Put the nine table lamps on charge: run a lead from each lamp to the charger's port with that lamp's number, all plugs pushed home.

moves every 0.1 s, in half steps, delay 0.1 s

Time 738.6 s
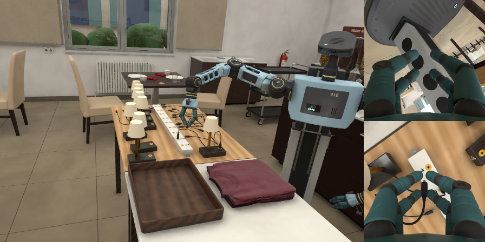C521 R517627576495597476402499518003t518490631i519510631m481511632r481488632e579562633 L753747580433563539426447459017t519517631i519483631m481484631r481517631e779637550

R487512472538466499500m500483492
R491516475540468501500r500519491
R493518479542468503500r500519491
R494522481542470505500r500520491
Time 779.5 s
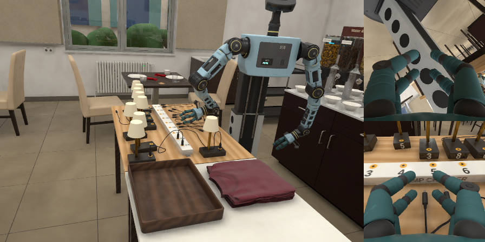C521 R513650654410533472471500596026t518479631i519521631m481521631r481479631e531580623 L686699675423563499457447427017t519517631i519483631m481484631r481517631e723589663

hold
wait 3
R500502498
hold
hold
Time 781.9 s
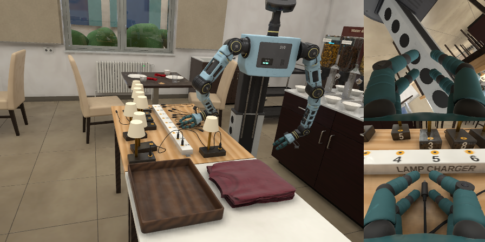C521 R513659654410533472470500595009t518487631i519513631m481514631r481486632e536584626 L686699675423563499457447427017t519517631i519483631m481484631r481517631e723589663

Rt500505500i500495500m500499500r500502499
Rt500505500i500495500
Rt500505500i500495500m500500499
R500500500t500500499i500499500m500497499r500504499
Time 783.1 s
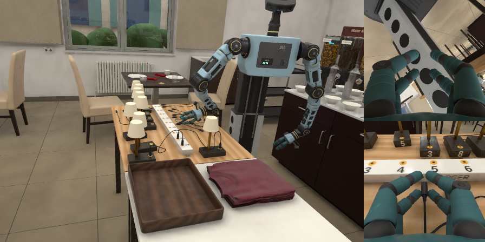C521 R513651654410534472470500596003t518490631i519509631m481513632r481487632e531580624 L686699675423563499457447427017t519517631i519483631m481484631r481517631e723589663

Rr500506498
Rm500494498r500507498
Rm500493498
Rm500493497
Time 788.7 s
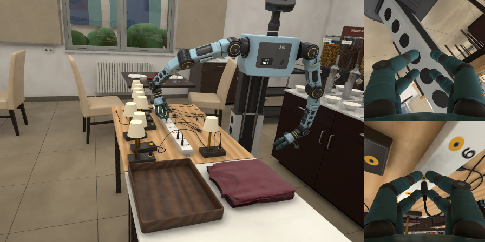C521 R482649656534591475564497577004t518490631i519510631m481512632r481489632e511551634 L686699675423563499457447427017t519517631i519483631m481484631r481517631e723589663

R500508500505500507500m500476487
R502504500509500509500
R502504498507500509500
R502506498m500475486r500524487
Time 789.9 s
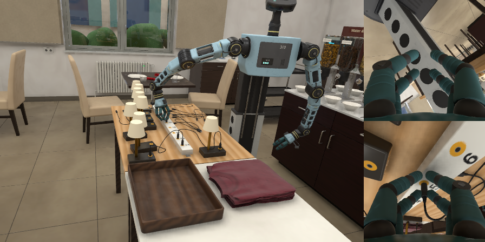C521 R482652656530593478564497576004t518490631i519510631m481511631r481489631e511550633 L686699675422563499458447427017t519517631i519483631m481484631r481517631e722589663

R498502502r500526486
R500496500m500473486
R500494500
R500490500
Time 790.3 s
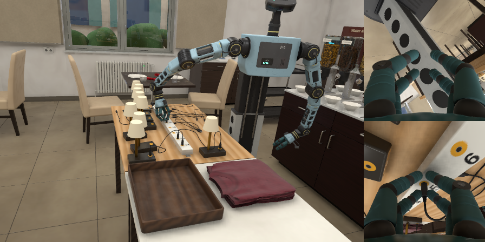C521 R482652656530593478564497576004t518490631i519510631m481511631r481489631e510550633 L686699675423563499457447427017t519517631i519483631m481484631r481517631e723589663

Rr500527486
Rm500472485
hold
hold
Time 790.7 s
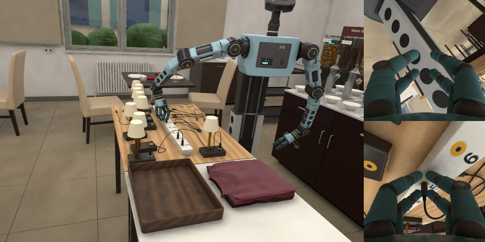C521 R482652656530593479564497576004t518490631i519510631m481511632r481488632e510549632 L686699675423563499457447427017t519517631i519483631m481484631r481517631e723589663

R502498500r500528485
R502502500t500494500i500507500m500478486r500522486
Rt500483500i500518500m500490490r500510490
Rm500493490r500508490
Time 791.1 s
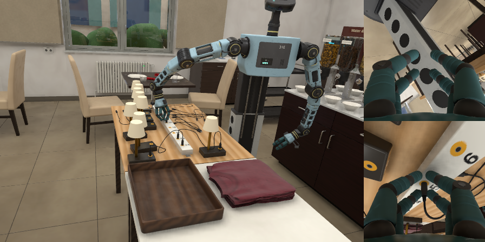C521 R482652656530593479564497576006t518488631i519511631m481511632r481488632e510549633 L686699675423563499457447427017t519517631i519483631m481484631r481517631e723589663

Rt500490500m500496492r500505492
R500496500i500505500m500498495r500503495
Rm500500498r500500497
Rm500503500r500497500
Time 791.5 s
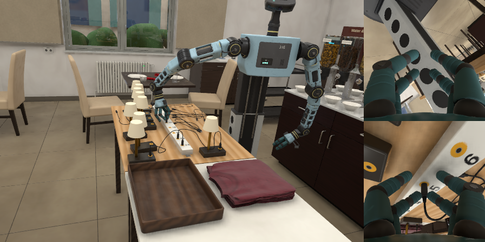C521 R482652656530593479564497576037t518473631i519527631m481512626r481488626e510549633 L686699675423563499457447427017t519517631i519483631m481484631r481517631e723589663

R502494500m500506502r500494502
R498486502m500510504r500490504
R491464505m500511505r500489505
R486442512502502500500m500509504r500490504
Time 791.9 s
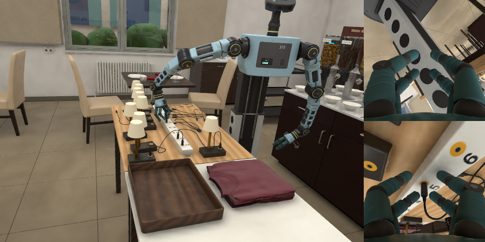C521 R482652656530593479564497576037t518473631i519527631m481517627r481483627e510549633 L686699675423563499457447427017t519517631i519483631m481484631r481517631e723589663

R490426527503508504500
R497424540507518509500m500503501
R506442545511530511500
R515468542512538514500t500505500i500495500m500496500r500504500
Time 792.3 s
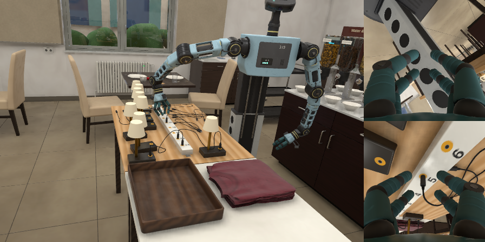C521 R480641660525594479569497573037t518473631i519527631m481526631r481473631e508538631 L686699675423563499457447427017t519517631i519483631m481484631r481517631e722589663

R520494535514542514500
R522510529516546514500t500505500
R525520523519546512500t500502500i500497500m500497500r500502500
R527524522519548511500t500508498i500487497m500488497r500512497
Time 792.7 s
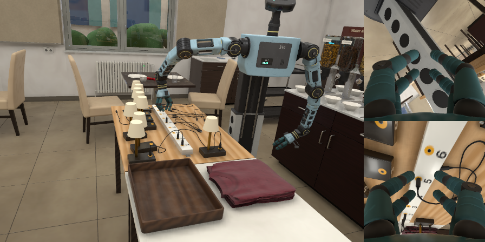C521 R482639666515597481582498557028t518478631i519523631m481522631r481477631e507535630 L686699675423563499457447427017t519517631i519483631m481484631r481517631e723589663

R534526520519548509500t500503499i500496499m500497499r500504499
R538526519517548508500t500499501i500501501m500502501r500500501
R544524520517548506500m500505502r500496502
R548522520516548504500t500497501i500504501
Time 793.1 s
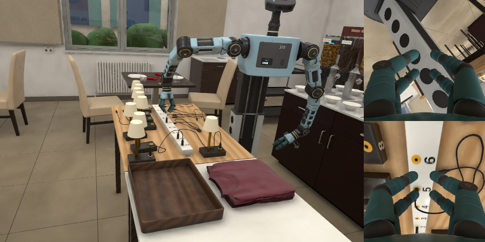C521 R487644669504599489595499530021t518481631i519518630m481519630r481481630e507533629 L686699675423563499457447427017t519517631i519483631m481484631r481517631e723589663

R554518519516550504500
R558516516516550502500
R563514512516550502500
R565512510514550500500
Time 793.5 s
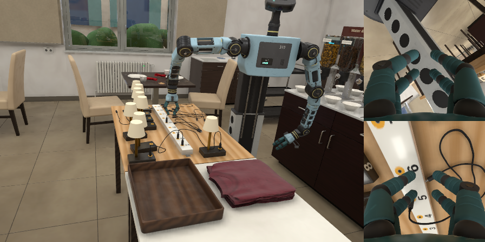C521 R494647672501600496600500507025t518479631i519521631m481521631r481480631e507532629 L686699675423563499457447427017t519517631i519483631m481484631r481517631e723589663

R568510505514550498500
R569508499514550498500
R568508489515548496500
R569506483515548496500
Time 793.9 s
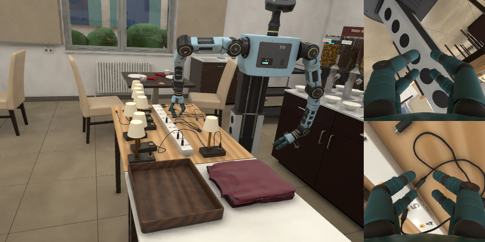C521 R504649674501600504598500479026t518479631i519521631m481521631r481480631e507531628 L686699675423563499457447427017t519517631i519483631m481484631r481517631e723589663

R570506477515550494500
R570502473515550494500
R571502465513550492500
R572500461515548490500
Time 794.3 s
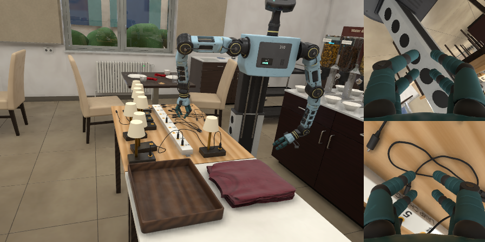C521 R516650670506599512587501451026t518479631i519521631m481521631r481480631e507528627 L686699675423563499457447427017t519517631i519483631m481484631r481517631e723589663

R572498457516546488500
R573498453516546486500
R571500451514544484500
R567504446512540483500
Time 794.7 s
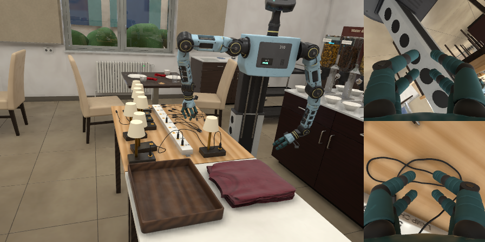C521 R527650663516597517572501430026t518479631i519521631m481521631r481480631e508525627 L686699675423563499457447427017t519517631i519483631m481484631r481517631e723589663

R559510447510532485500
R551514452509524489500
R535512466
R521508480
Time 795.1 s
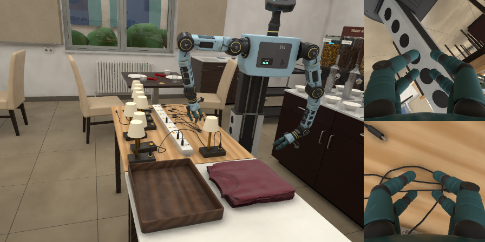C521 R536651656526595519558500419026t518479631i519521631m481521631r481480631e507526627 L686699675423563499457447427017t519517631i519483631m481484631r481517631e723589663

R511504491500502498500
hold
hold
hold
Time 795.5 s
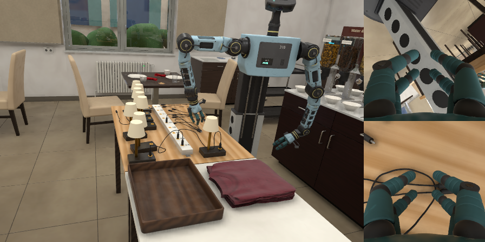C521 R538652654528594519557500418026t518479631i519521631m481521631r481480631e508527626 L686699675423563499457447427017t519517631i519483631m481484631r481517631e723589663

R498516498t500505500i500495500m500495500r500505500
R499530496
R497530496t500505500m500495500r500505500
Rt500505500i500495500m500495500r500505500
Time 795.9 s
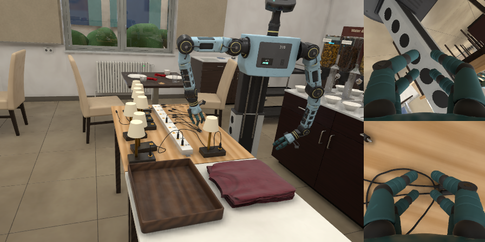C521 R538655653528594519557500418017t518484631i519517631m481516631r481484631e508530626 L686699675423563499457447427017t519517631i519483631m481484631r481517631e723589663

Rt500505500i500495500m500495500r500505500
Rt500505500i500495500m500495500r500505500
Rt500503499i500497499m500496499r500504499
Rt500509497i500488495m500487495r500513495
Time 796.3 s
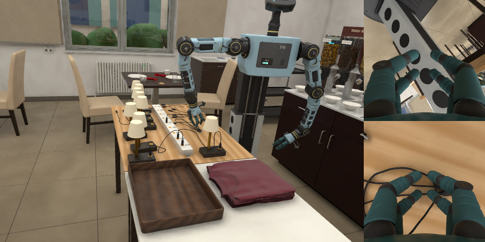C521 R537656653527594519557500418007t518489631i519512631m481512631r481489631e508531626 L686699675423563499457447427017t519517631i519483631m481484631r481517631e723589663

Rt500503499i500496499m500496499r500504499
R502502500t500506498i500491497m500491496r500509496
R502510500t500497501i500503502m500503501r500496501
R502520500
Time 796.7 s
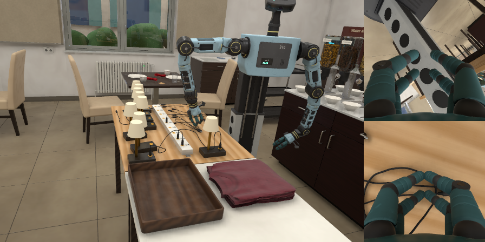C521 R537657653528594519557500418000t518493630i519507629m481507630r481493629e508532626 L686699675423563499457447427017t519517631i519483631m481484631r481517631e723589663

R500526500m500503502r500497502
R502524500m500502501
R509516505
R517508512
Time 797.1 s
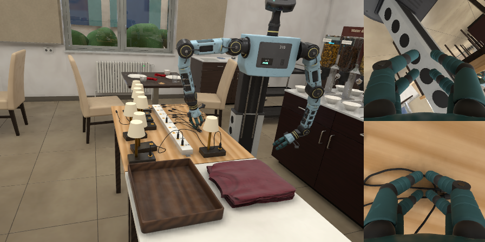C521 R538660653528594519557500418003t518491631i519509631m481510631r481490631e508535626 L686699675423563499457447427017t519517631i519483631m481484631r481517631e723589663

R524502517
R528500520r500499500
R530500520
R530500520
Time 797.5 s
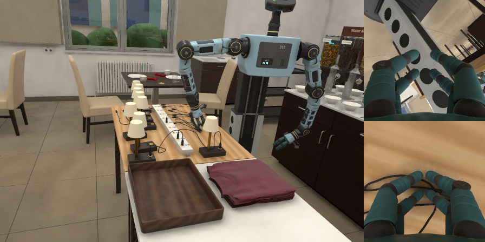C521 R541661656528594519557499418003t518491631i519510631m481510631r481491631e508537626 L686699675423563499457447427017t519517631i519483631m481484631r481517631e722589663

R529500522r500498500
R530498520t500493500i500507500m500507500r500492500
R519488512t500488500i500511500m500514500r500485500
R509476507i500510500m500515500r500488500
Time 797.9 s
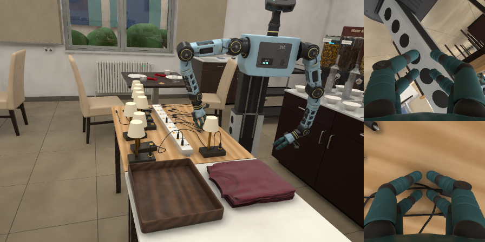C521 R546660659528594519557500418014t518484631i519515631m481515631r481484631e508539626 L686699675423563499457447427017t519517631i519483631m481484631r481517631e723589663

R504456502m500512500r500494500
R504446502r500499500
R504456501m500499500r500501500
R504474501m500496500
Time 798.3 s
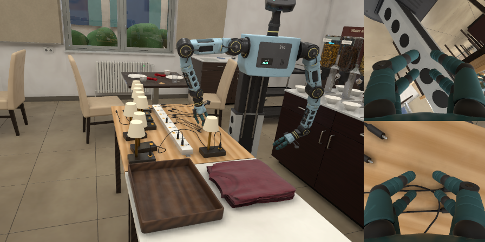C521 R546653660527594519557500418026t518479631i519521631m481526631r481478631e508532627 L686699675423563499457447427017t519517631i519483631m481484631r481517631e722589663

hold
R502496498
hold
hold
R507504507498508504500
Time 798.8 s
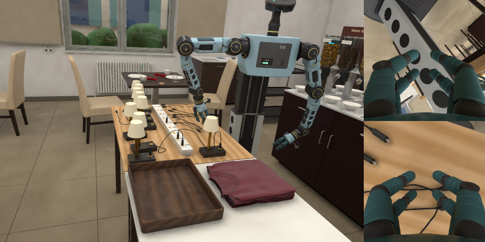C521 R546652660528594519557500418026t518479631i519521631m481522631r481479631e507531627 L686699675423563499457447427017t519517631i519483631m481484631r481517631e723589663

R515506512495518507500
R524506517495530509500
R530504520497540508500
R534500520498546504500
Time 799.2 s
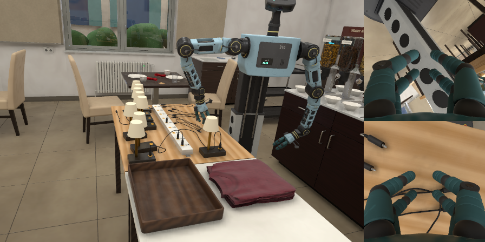C521 R549653662526596514546500411026t518479631i519521631m481522631r481479631e508534627 L686699675423563499457447427017t519517631i519483631m481484631r481517631e723589663

R534496517500550500500
R535492513501552496500
R531490508501552494500
R530490504501552490500
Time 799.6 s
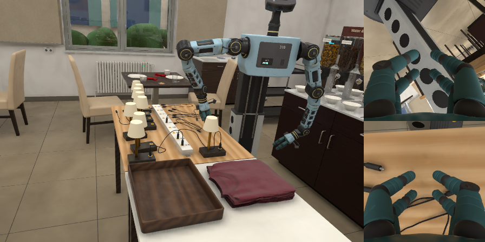C521 R554652664529595506520500402026t518479631i519521631m481521631r481479631e508538628 L686699675423563499457447427017t519517631i519483631m481484631r481517631e723589663

R529492498502550488500
R527492493500550484500
R526494487500550484500
R524496485498550482500
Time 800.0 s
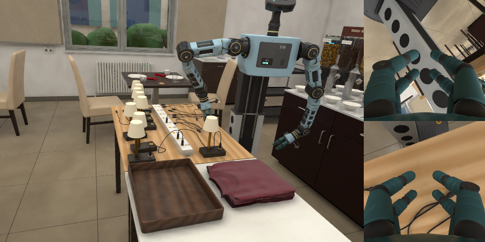C521 R559651663536593497492500400026t518479631i519521631m481521631r481479631e508540628 L686699675423563499457447427017t519517631i519483631m481484631r481517631e723589663

R524496483498550482500
R520498482494548481500
R516498482493546479500
R507498481489544474500
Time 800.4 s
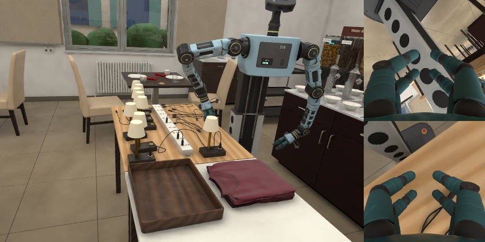C521 R562650660543589484466500406026t518479631i519521631m481521631r481479631e509543629 L686699675423563499457447427017t519517631i519483631m481484631r481517631e723589663

R499496480487542472500
R490494481484538470500
R484492480482536467500
R478492481478534465500
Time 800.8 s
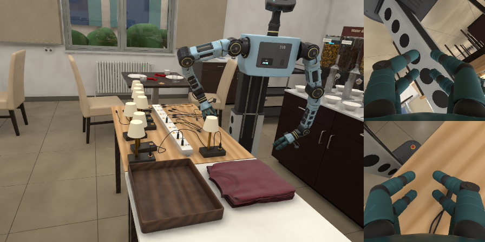C521 R561650656551579467447499415026t518479631i519521631m481521631r481479631e510548630 L686699675423563499457447427017t519517631i519483631m481484631r481517631e723589663

R476492481476532465500
R474494481474530466500
R472496482472528466500
R470502480470528468500
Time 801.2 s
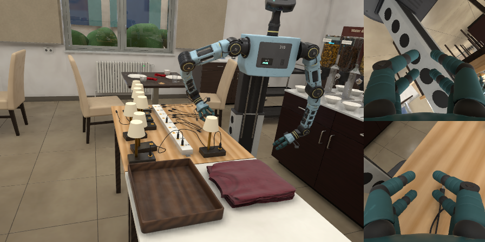C521 R557648653558563448433500426026t518479631i519521631m481521631r481479631e513555633 L686699675423563499457447427017t519517631i519483631m481484631r481517631e723589663

R468506482468526470500
R470510482469524472500e542570536
R474510483471522476500
R480512483476518481500
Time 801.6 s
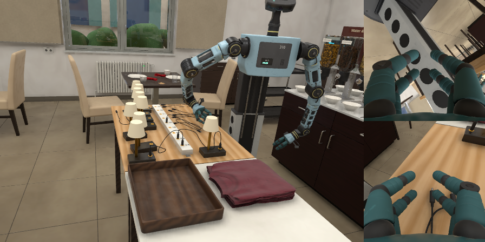C521 R552649650559543432424501435026t518479631i519521631m481521631r481479631e518566639 L686699675423563499457447427017t519517631i519483631m481484631r481517631e723589663

R483512488480514485500
hold
hold
hold
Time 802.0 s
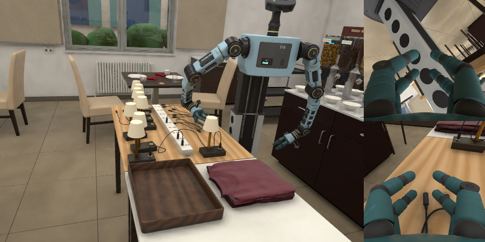C521 R550650648558533425421501439026t518479631i519521631m481521631r481479631e523572643 L686699675423563499457447427017t519517631i519483631m481484631r481517631e723589663

hold
R500500498
hold
R500502498
R500518498500496500500
R498534498500494500500
